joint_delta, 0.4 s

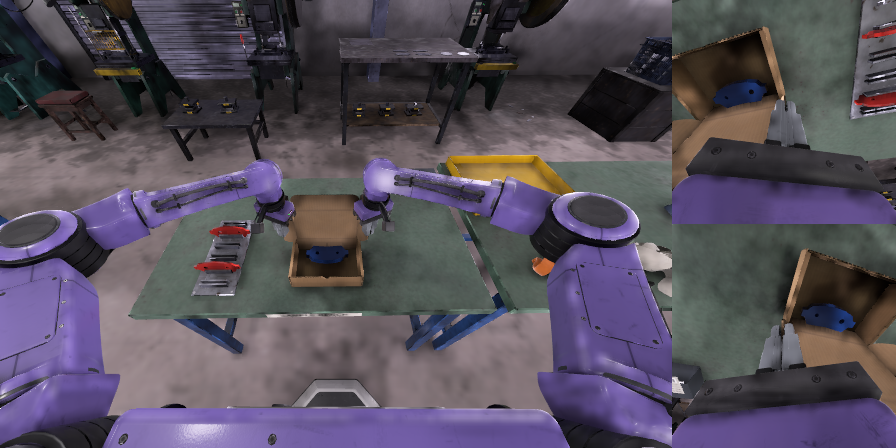R joints 99 29 74 88 -57 -91 58, 551 -97 176, 5 2 -100, -44 90 0, 5. L joints 97 40 77 94 -59 -94 58, 544 160 178, 6 -2 -100, 40 92 0, 2. Torso joints 816. Base. Head 0 50. Camera 127 -1 707, 64 0 -77, 0 -100 0

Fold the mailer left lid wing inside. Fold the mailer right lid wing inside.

R530489462552455554709495 L522496466552445548709498 B500500500 E501500
